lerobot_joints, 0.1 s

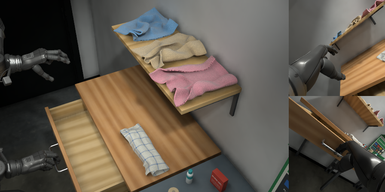R joints 5 28 -65 127 -57 -72 72, 347 -55 688, 54 2 -84, 84 3 54, 31, tips 15 24 124, 23 70 125, 6 69 125, -10 40 66, -21 39 60. L joints 107 46 -93 144 16 -93 94, 481 109 1016, 69 -6 -72, -72 6 -69, 85, tips 15 3 125, 24 -96 126, 7 -97 125, -10 -40 66, -21 -39 60. Torso joints 190. Base. Camera 348 -911 1771, 32 66 -68, 89 -45 -1
{"right_j1.pos": 5.0, "right_j2.pos": 27.6, "right_j3.pos": -64.8, "right_j4.pos": 126.5, "right_j5.pos": -57.0, "right_j6.pos": -72.0, "right_j7.pos": 72.2, "right_grip.pos": 32, "right_thumb_x.pos": 15.3, "right_thumb_y.pos": 24.0, "right_thumb_z.pos": 124.5, "right_index_x.pos": 23.5, "right_index_y.pos": 69.9, "right_index_z.pos": 125.1, "right_middle_x.pos": 6.0, "right_middle_y.pos": 69.4, "right_middle_z.pos": 125.0, "right_ring_x.pos": -9.8, "right_ring_y.pos": 40.1, "right_ring_z.pos": 65.8, "right_little_x.pos": -21.4, "right_little_y.pos": 38.7, "right_little_z.pos": 59.8, "left_j1.pos": 107.3, "left_j2.pos": 45.7, "left_j3.pos": -92.7, "left_j4.pos": 143.8, "left_j5.pos": 15.8, "left_j6.pos": -92.5, "left_j7.pos": 93.7, "left_grip.pos": 88, "left_thumb_x.pos": 14.8, "left_thumb_y.pos": 3.1, "left_thumb_z.pos": 124.6, "left_index_x.pos": 23.8, "left_index_y.pos": -96.3, "left_index_z.pos": 125.7, "left_middle_x.pos": 6.6, "left_middle_y.pos": -96.8, "left_middle_z.pos": 125.4, "left_ring_x.pos": -9.6, "left_ring_y.pos": -40.0, "left_ring_z.pos": 65.9, "left_little_x.pos": -21.5, "left_little_y.pos": -39.2, "left_little_z.pos": 59.5, "t1.pos": 190.4, "forward.pos": 0.0, "left.pos": 0.0, "turn_left.pos": 0.0}

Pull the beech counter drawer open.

{"right_j1.pos": 4.2, "right_j2.pos": 27.7, "right_j3.pos": -65.3, "right_j4.pos": 126.9, "right_j5.pos": -58.2, "right_j6.pos": -72.2, "right_j7.pos": 72.4, "right_grip.pos": 30, "right_thumb_x.pos": 15.4, "right_thumb_y.pos": 24.0, "right_thumb_z.pos": 124.5, "right_index_x.pos": 23.7, "right_index_y.pos": 66.2, "right_index_z.pos": 125.0, "right_middle_x.pos": 6.0, "right_middle_y.pos": 69.1, "right_middle_z.pos": 124.9, "right_ring_x.pos": -9.8, "right_ring_y.pos": 39.3, "right_ring_z.pos": 65.2, "right_little_x.pos": -21.1, "right_little_y.pos": 38.8, "right_little_z.pos": 59.5, "left_j1.pos": 107.3, "left_j2.pos": 45.7, "left_j3.pos": -92.7, "left_j4.pos": 143.9, "left_j5.pos": 15.8, "left_j6.pos": -92.5, "left_j7.pos": 93.7, "left_grip.pos": 89, "left_thumb_x.pos": 14.8, "left_thumb_y.pos": 3.4, "left_thumb_z.pos": 124.9, "left_index_x.pos": 23.8, "left_index_y.pos": -96.5, "left_index_z.pos": 125.6, "left_middle_x.pos": 6.6, "left_middle_y.pos": -96.4, "left_middle_z.pos": 125.4, "left_ring_x.pos": -9.6, "left_ring_y.pos": -40.0, "left_ring_z.pos": 65.3, "left_little_x.pos": -21.1, "left_little_y.pos": -39.2, "left_little_z.pos": 58.7, "t1.pos": 190.4, "forward.pos": 0.0, "left.pos": 0.0, "turn_left.pos": 0.0}
